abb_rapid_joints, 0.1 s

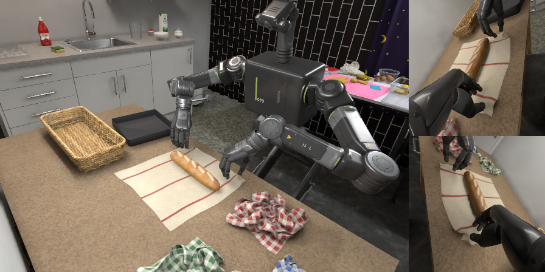R joints 60 53 -50 126 65 -73 16, 438 -142 39, 0 0 -100, 69 72 0, 15, tips 15 33 126, 21 65 127, 3 62 127, -13 64 124, -30 65 112. L joints 66 51 -60 128 61 -70 25, 427 112 41, 1 -2 -100, -70 71 -2, 27, tips 14 -21 124, 23 -62 128, 3 -64 128, -13 -64 124, -30 -66 112. Torso joints 194. Base. Camera 1006 583 603, -59 -64 -50, -75 66 4
T_ROB_R: MoveAbsJ [59.6,52.7,-50.4,125.7,64.6,-72.7,16.4], vmax, fine, tool0;
T_ROB_R: g_MoveTo 14.9;
T_ROB_R: Set_thumb [15.0,33.3,125.7];
T_ROB_R: Set_index [21.2,64.8,126.7];
T_ROB_R: Set_middle [3.1,61.7,127.4];
T_ROB_R: Set_ring [-13.4,63.9,123.6];
T_ROB_R: Set_little [-30.1,64.7,112.1];
T_ROB_L: MoveAbsJ [66.5,51.4,-59.7,128.3,61.3,-70.3,25.5], vmax, fine, tool0;
T_ROB_L: g_MoveTo 26.8;
T_ROB_L: Set_thumb [14.0,-21.2,124.4];
T_ROB_L: Set_index [22.8,-62.4,128.5];
T_ROB_L: Set_middle [2.8,-63.8,127.7];
T_ROB_L: Set_ring [-13.4,-64.1,124.3];
T_ROB_L: Set_little [-30.2,-66.4,112.4];
Set_torso [194.3];
Set_base [0.0,0.0,0.0];

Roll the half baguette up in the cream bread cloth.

T_ROB_R: MoveAbsJ [59.5,51.7,-50.7,127.6,60.1,-75.1,23.7], vmax, fine, tool0;
T_ROB_R: g_MoveTo 71.0;
T_ROB_R: Set_thumb [15.1,2.8,124.5];
T_ROB_R: Set_index [21.1,89.6,125.5];
T_ROB_R: Set_middle [4.5,91.0,125.5];
T_ROB_R: Set_ring [-12.1,88.2,122.1];
T_ROB_R: Set_little [-28.3,90.5,108.8];
T_ROB_L: MoveAbsJ [66.4,50.2,-59.9,129.5,57.6,-73.0,31.8], vmax, fine, tool0;
T_ROB_L: g_MoveTo 76.6;
T_ROB_L: Set_thumb [13.9,1.9,123.9];
T_ROB_L: Set_index [22.3,-91.5,126.9];
T_ROB_L: Set_middle [3.9,-93.9,125.1];
T_ROB_L: Set_ring [-12.8,-89.4,122.8];
T_ROB_L: Set_little [-29.3,-90.3,108.4];
Set_base [0.0,0.2,0.0];
